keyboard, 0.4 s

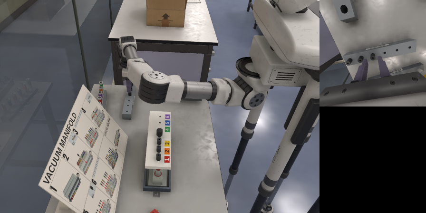R -119 746 1036, 0 100 0, -3 0 -100, 28. Base. Camera 827, 2 64 77, 100 -3 0

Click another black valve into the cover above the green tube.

> f22 s1
